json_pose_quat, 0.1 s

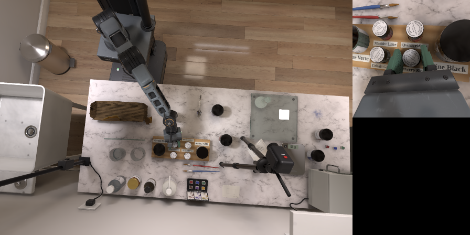R 627 444 45, 72 24 -65, 31 -95 0, 42. Base. Camera 579 450 1175, -10 -2 -100, -16 99 0
{"arm": {"position": [0.627, 0.444, 0.045], "rotation": [0.066, -0.898, -0.144, -0.410], "gripper": 0.042}, "base": [0.000, 0.000, 0.000]}

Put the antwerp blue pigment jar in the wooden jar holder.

{"arm": {"gripper": 0.058}}
